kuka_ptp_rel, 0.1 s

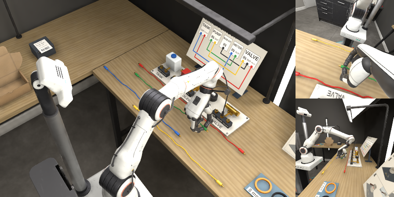R joints -12 35 77 -143 -125 66, 576 38 48, 12 -32 -94, -99 3 -14, 0, tips 25 54 154, 26 79 156, 9 63 88, -14 59 78, -31 60 71. Torso joints 429. Base. Camera -172 -608 1373, 36 55 -75, 81 -58 -3

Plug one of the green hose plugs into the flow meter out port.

PTP_REL {A1 3.04, A2 -3.15, A3 1.65, A4 3.95, A5 2.90, A6 -3.73}
SET_thumb({thumb_x 0.5, thumb_y 2.3, thumb_z -1.8})
SET_index({index_x 0.8, index_y -2.1, index_z -1.9})
SET_middle({middle_x 0.0, middle_y 0.8, middle_z 1.1})
